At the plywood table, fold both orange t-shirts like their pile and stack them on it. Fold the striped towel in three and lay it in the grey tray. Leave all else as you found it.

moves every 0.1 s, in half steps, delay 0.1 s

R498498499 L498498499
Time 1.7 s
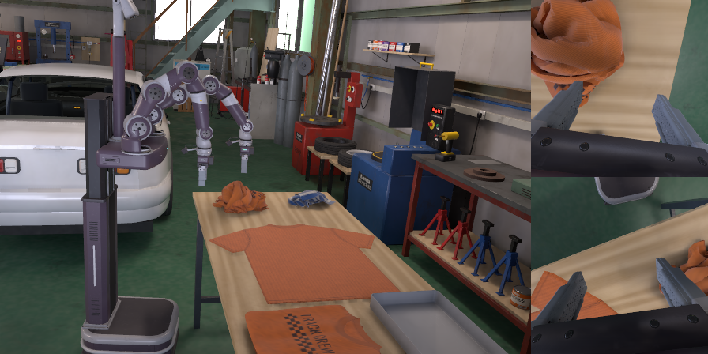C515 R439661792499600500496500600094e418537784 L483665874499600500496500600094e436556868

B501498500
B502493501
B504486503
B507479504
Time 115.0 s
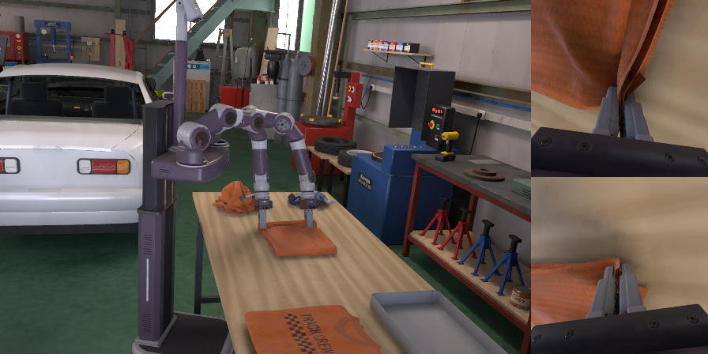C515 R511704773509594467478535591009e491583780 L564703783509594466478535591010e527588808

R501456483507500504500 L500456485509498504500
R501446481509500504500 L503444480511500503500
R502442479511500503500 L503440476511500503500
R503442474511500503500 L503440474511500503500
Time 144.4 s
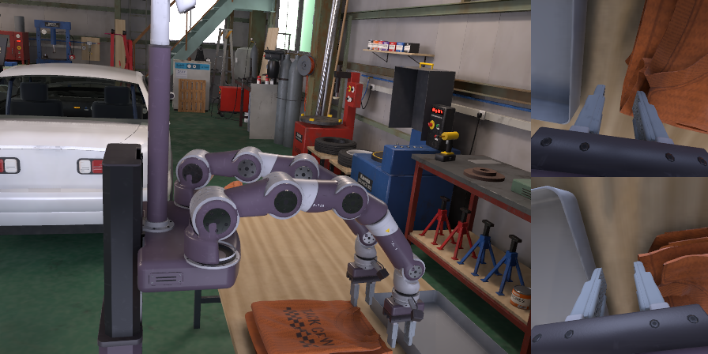C515 R604691544503600501403504476039e553585533 L588691596503600500403503476039e533588601

R501432502498516501500 L499436502500516500500
R494428500498522501503 L493434504500520500503
R481432499499526502500 L486436508500524500500
R470438498499528502503 L474442512501528502503
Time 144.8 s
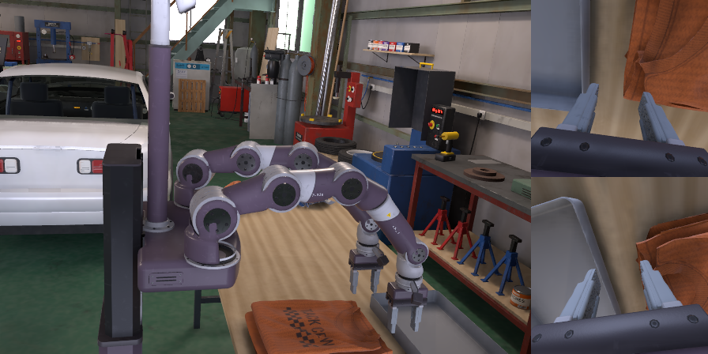C515 R604678544504600500401504487055e551575533 L588679597504600500401504487055e531578601

R458440498499530502500 L461446516501530502500
R448444499499530502504 L451450518501530502504
R439446497497530503500 L443454521501530502500
R432450497497530505503 L440456524501530504503
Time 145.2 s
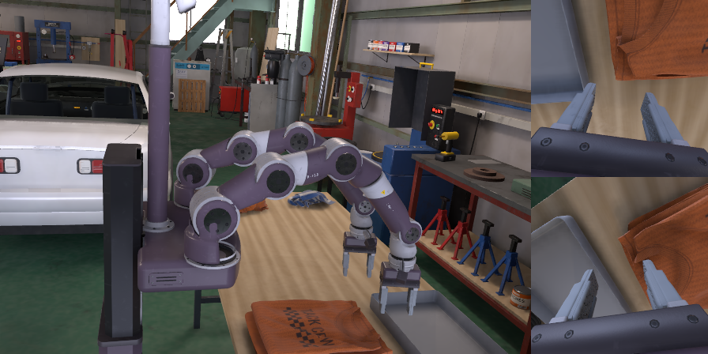C515 R596666544502600498400503510062e545560533 L581668600503600500400503509062e527563603

R430452497499530504500 L436460525501530504500
R429456498499530502503 L434464525501530502503
R429458498497530503500 L436466525501530502500
R431462499497530505504 L438470524501530504504
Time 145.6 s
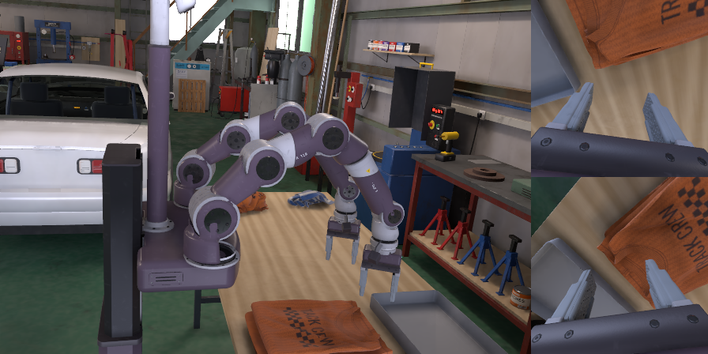C515 R582655543501600497405502532068e535546533 L568659605502600499405502532068e519550606

R437464499497530505500 L442472521501530504500
R442466500497530505503 L447474519501530502503
R444468502497530505500 L449476517501530502500
R445470504498530507504 L451476516502530501503
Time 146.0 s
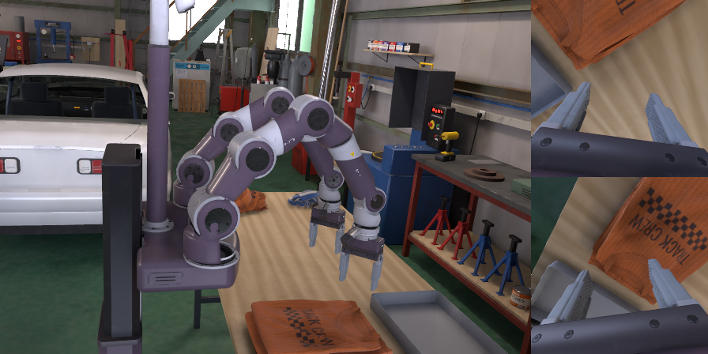C515 R568647543498600495415501553075e526537532 L556653610501600499415501552075e511540609

R445472505496528507500 L451476516502530501500
R447472505496528507503 L453478516501528502504
R449472504497530505500 L454480515500528500500
R448472507497530505504 L454480515500530500503
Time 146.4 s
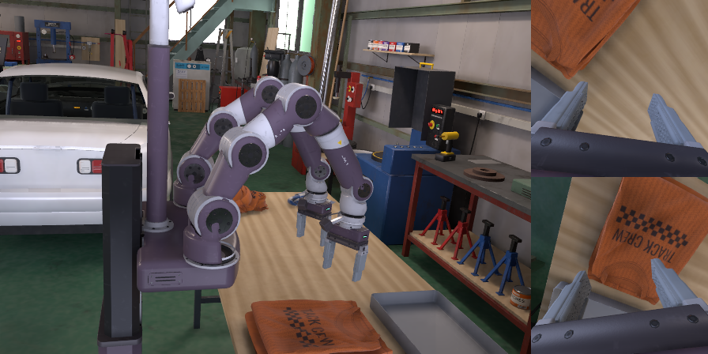C515 R557641544492599493429499570082e519531532 L545648613500600500429500570082e504534611

R448474507496528507500 L453480516501530502500
R448476507496530507503 L453482516501528502504
R448478509497530505500 L454486513500528500500
R450480508497528505504 L454488513500530500503
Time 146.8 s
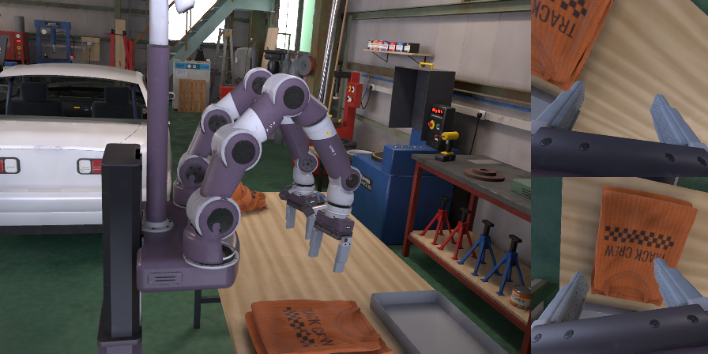C515 R546635545487599493447499585089e511526532 L535644617500600500446500584089e496528613

R451482510498528507500 L454488513502530501500
R451486510498528507500 L456490513502528501500
R460490507497524505500 L464494511501522502500
R473492506497516503500 L473496506500516500500
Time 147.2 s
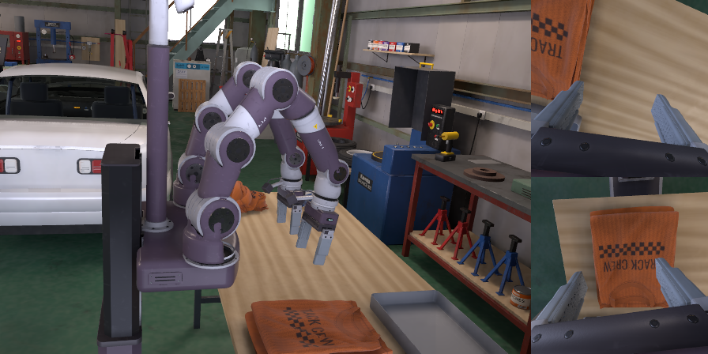C515 R535632548482598494467500594093e504523531 L526641620500600500467500594092e489525614

R484494503499508502500 L486498502500508500500
R494498500
hold
hold
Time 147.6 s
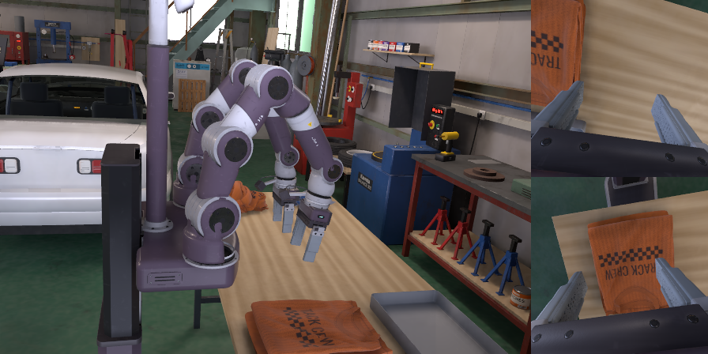C515 R532631549480598494474501597093e503522531 L522641621500600500474500597092e487524614

hold
hold
hold
R496500499 L498496499
hold
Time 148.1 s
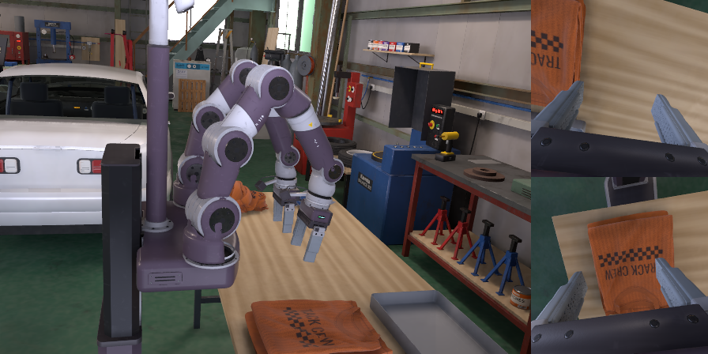C515 R532631549480598494474500597093e503522531 L523641621500600500474500597092e487524614

R498498499
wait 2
B500501500
B500504500
B499509500
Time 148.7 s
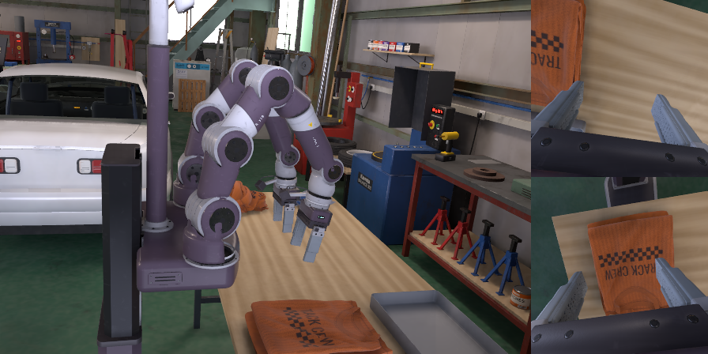C515 R532631549480598494474500597093e503522531 L523641621500600500474500596092e486524614

B499514500
B498519500
B498524500
B498528500
